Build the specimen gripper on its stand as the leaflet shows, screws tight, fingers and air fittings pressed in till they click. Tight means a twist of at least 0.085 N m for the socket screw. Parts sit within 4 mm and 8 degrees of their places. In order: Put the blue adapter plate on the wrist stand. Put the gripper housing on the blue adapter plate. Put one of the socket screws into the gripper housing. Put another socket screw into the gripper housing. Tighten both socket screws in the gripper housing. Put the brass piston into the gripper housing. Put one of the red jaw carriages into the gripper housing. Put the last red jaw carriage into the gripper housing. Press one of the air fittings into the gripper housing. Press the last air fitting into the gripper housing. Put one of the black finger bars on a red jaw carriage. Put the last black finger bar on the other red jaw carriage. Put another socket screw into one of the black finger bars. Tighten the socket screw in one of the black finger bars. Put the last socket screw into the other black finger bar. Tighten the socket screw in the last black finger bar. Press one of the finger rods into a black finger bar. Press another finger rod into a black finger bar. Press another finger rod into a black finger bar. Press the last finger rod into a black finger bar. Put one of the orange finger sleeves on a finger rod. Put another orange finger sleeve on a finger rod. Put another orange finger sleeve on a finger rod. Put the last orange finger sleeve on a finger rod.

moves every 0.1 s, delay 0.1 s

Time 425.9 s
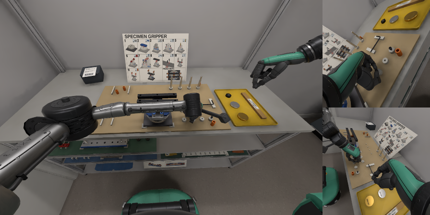C548 R593562337476594476426499567000t510545623i521548624m506544569r490541561l479540555e625526252 L540608329501600503454503411000t517464607i519443609m506457575r490460566l479461559e443557292 E497540

Lt501498498i501503497m500500497r500500497l500500498
Lt501496497i501504497l501500497
Lt501495497i501505498m500500497r500500497
Lm500500497r500500497l501499497
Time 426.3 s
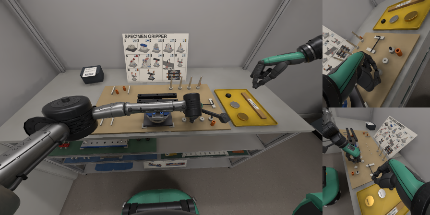C548 R593562337476594476426499567000t510545623i521548624m506544569r490541561l479540555e625526252 L540608329501600503454503411000t518465606i519445607m506457572r490460564l479461557e443557292 E497540

Lm500500497r500500497
Lt501495498m500500497r500500497l500500498
Lm500500497r500500497l500500498
L500499500
